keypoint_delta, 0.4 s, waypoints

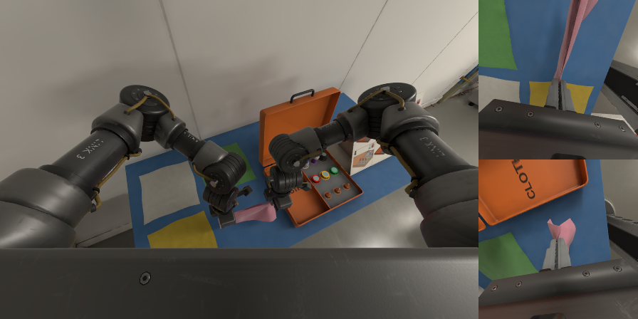R 128 652 230, 0 100 0, 28 1 -96, 2. L -47 651 177, 0 100 0, 29 0 -96, 3. Base. Head 0 57. Camera 801, 0 84 54, 100 0 0

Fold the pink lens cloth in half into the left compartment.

R491491501507500494497500502 L486490541493500504503500496
